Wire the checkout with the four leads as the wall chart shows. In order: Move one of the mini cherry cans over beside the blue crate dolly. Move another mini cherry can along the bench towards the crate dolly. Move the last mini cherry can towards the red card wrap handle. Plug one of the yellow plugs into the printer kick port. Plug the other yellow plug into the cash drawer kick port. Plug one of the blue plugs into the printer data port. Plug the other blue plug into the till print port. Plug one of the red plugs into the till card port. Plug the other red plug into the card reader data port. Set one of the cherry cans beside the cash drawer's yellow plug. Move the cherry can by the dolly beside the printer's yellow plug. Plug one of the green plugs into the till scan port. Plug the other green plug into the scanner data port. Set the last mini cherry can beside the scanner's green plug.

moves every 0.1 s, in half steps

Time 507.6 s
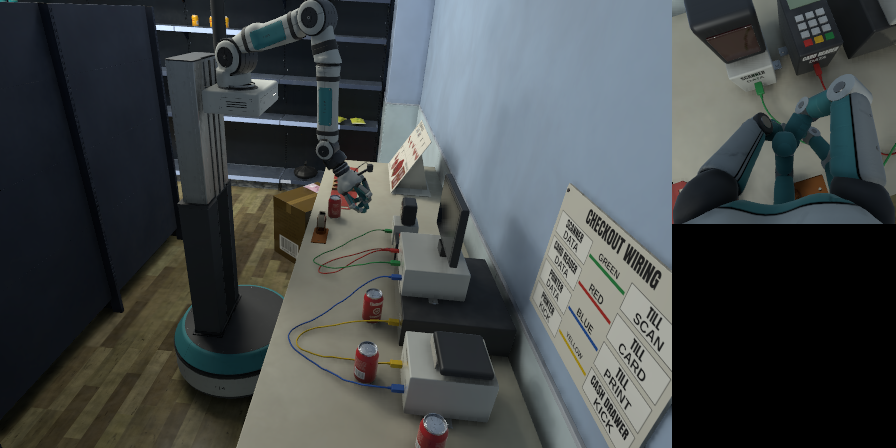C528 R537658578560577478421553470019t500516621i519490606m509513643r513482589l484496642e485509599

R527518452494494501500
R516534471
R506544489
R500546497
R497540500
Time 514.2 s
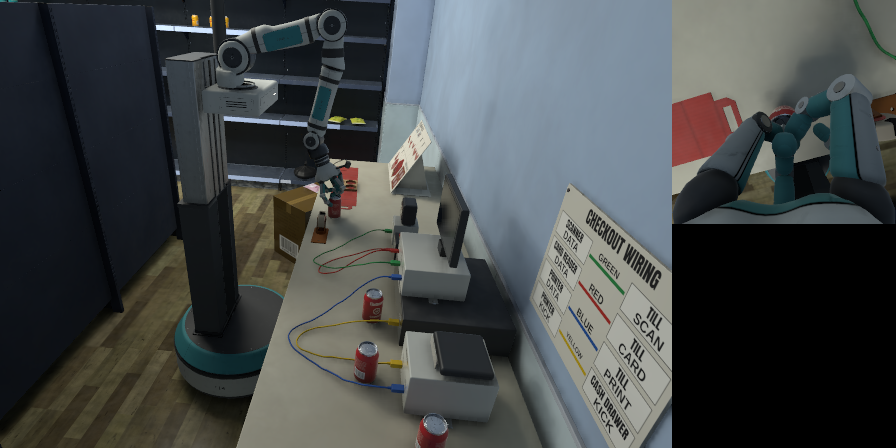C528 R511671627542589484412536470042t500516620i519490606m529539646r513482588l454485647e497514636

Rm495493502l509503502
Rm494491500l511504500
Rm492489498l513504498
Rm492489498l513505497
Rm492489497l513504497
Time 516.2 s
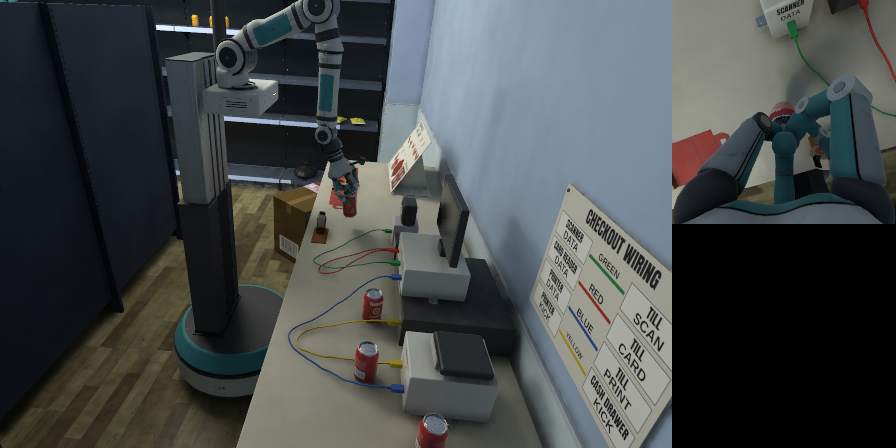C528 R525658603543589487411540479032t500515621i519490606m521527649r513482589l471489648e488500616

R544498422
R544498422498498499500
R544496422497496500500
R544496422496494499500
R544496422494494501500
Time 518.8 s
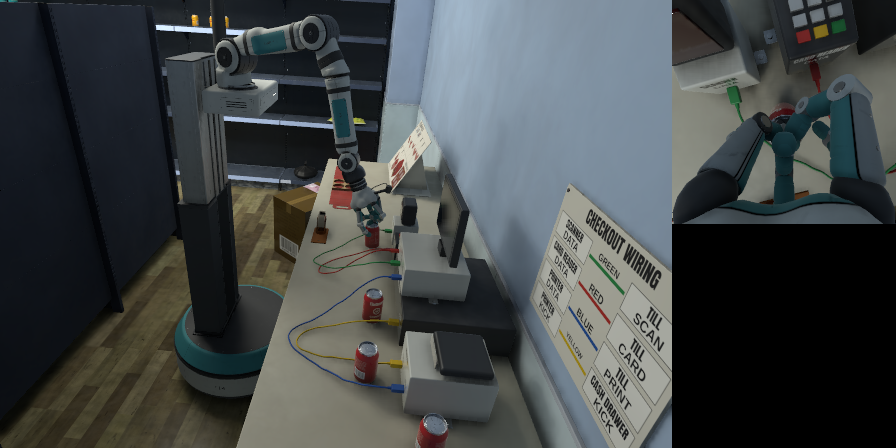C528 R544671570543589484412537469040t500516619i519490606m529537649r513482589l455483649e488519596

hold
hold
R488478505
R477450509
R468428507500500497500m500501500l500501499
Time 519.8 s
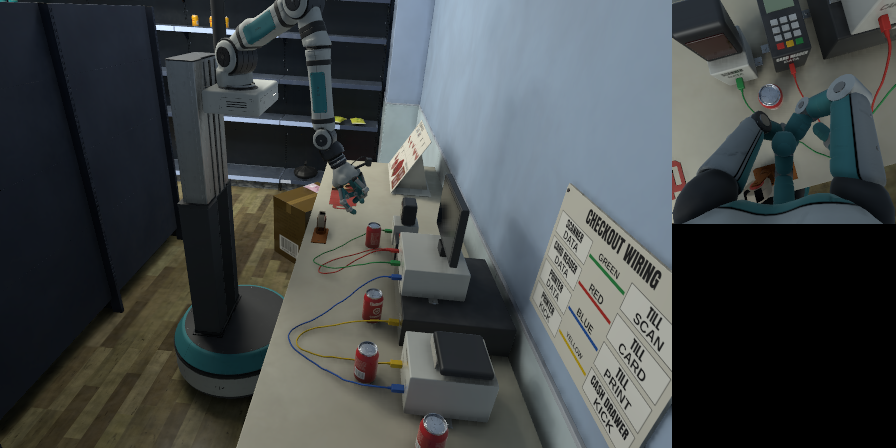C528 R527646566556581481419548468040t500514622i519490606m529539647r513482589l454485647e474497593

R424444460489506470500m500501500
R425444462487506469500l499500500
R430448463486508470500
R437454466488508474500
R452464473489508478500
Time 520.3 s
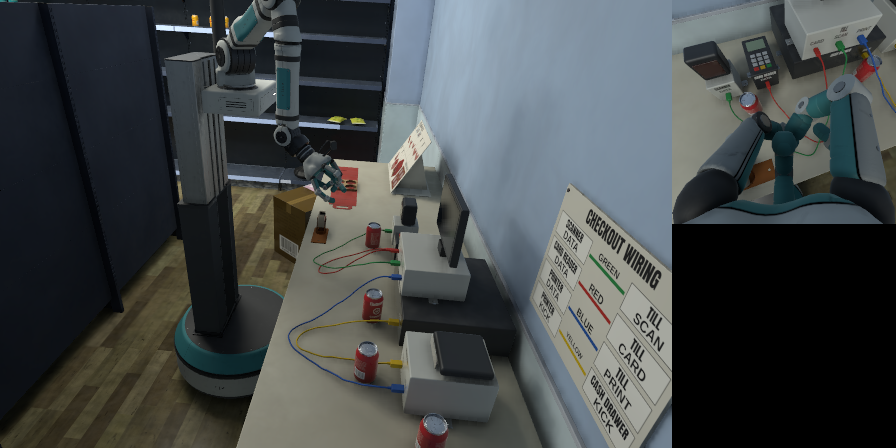C528 R510633557572563470430564467041t500514622i519490606m529539647r513482590l453485647e459492581

R466476482491506485500
R482488493
hold
hold
hold
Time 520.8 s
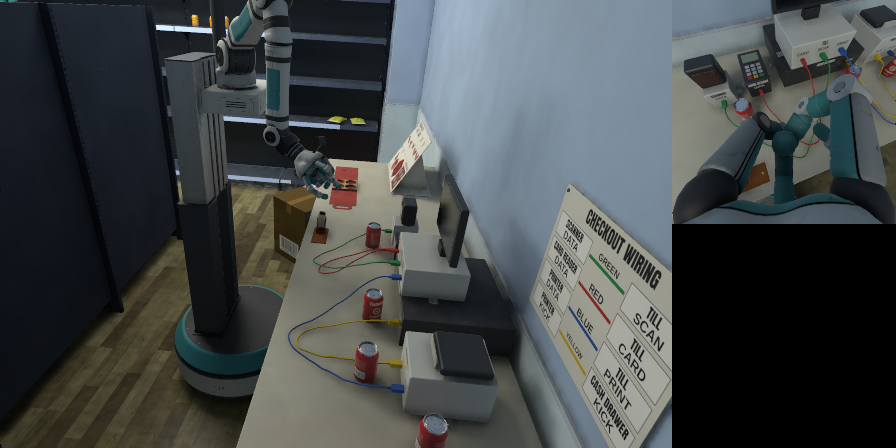C528 R505628553576555465435568466041t500514622i519490606m529539647r513482590l453485647e455492578

hold
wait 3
R497498503
hold
hold
hold
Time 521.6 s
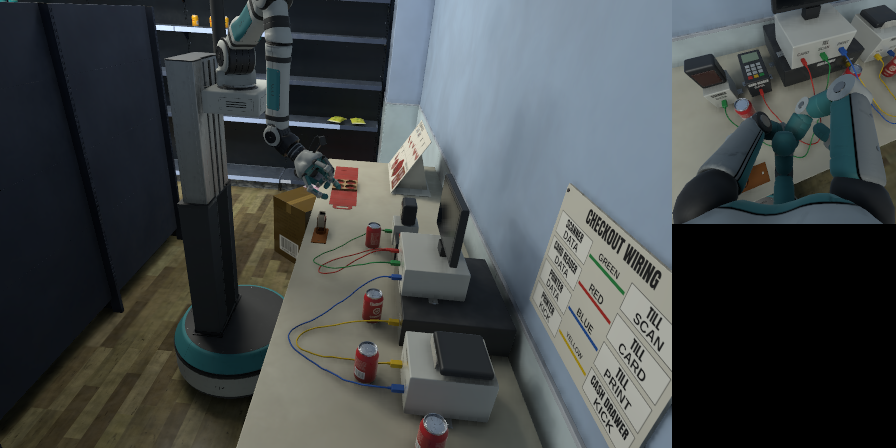C528 R505628554576555465435568466041t500514622i519490606m529539647r513482590l453485647e455492578

hold
hold
hold
hold
hold
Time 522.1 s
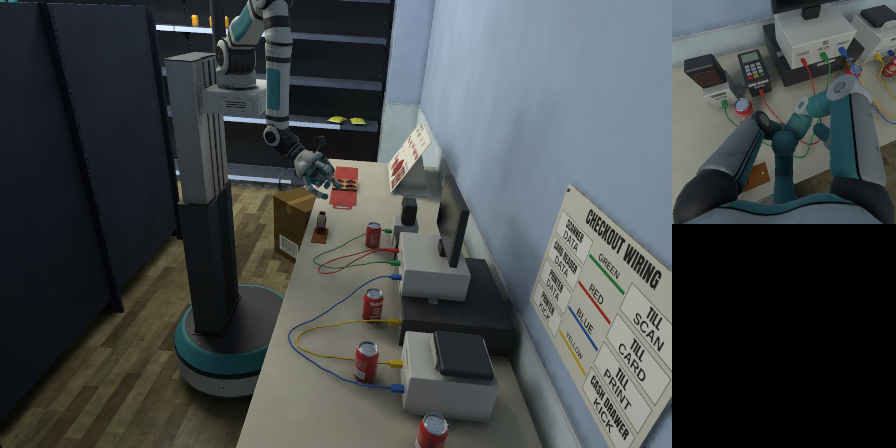C528 R505628554576555465435568466040t500514622i519490606m529539647r513482589l453485647e455492578

done
